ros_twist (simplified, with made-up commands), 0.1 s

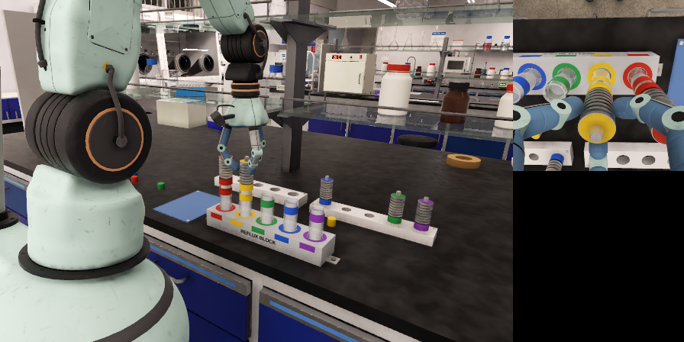R 309 -16 978, 0 -3 -100, 52 85 -3, 30, tips 0 -24 145, 19 11 144, -20 11 144. Base. Camera -284 -437 1205, 79 53 -31, 56 -83 2

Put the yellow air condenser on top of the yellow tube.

twist: {linear: {x: 0.000, y: 0.001, z: 0.055}, angular: {x: 0.00, y: 0.00, z: 0.00}}
gripper: {position: 0.032}
thumb: {thumb_x: 0.000, thumb_y: -0.011, thumb_z: 0.001}
index: {index_x: 0.013, index_y: 0.013, index_z: 0.002}
middle: {middle_x: -0.012, middle_y: 0.003, middle_z: 0.002}
cmd_vel: {linear: {x: 0.000, y: 0.000}, angular: {z: 0.00}}
